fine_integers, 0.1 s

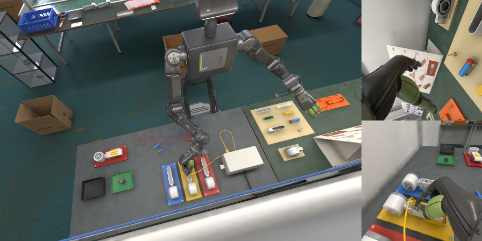R 622 -295 78, 63 -9 -78, -4 -100 9, 0, tips 15 39 123, 20 53 126, 7 45 63, -10 42 56, -22 42 51. L 451 494 164, 6 73 -68, -100 9 1, 96, tips 15 12 123, 21 -106 124, 4 -106 125, -13 -107 122, -28 -104 102. Base. Camera 821 -311 1043, -49 5 -87, 23 97 -7
62189,-29500,7811,28753,-92,10133,0,1507,3858,12346,1966,5307,12564,666,4507,6272,-1007,4246,5622,-2195,4198,5123,45064,49355,16350,-16408,18052,7282,9600,1505,1198,12309,2111,-10565,12424,398,-10619,12530,-1256,-10690,12154,-2814,-10438,10222,0,0,0

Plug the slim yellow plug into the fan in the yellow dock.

62026,-29419,7906,28762,-86,10116,574,1523,3115,12442,1594,6127,12670,664,4509,6265,-1002,4247,5588,-2159,4188,5148,45040,49357,16348,-16410,18056,7283,9600,1501,1195,12310,2112,-10563,12425,398,-10616,12531,-1257,-10692,12153,-2815,-10436,10223,2,-1,1
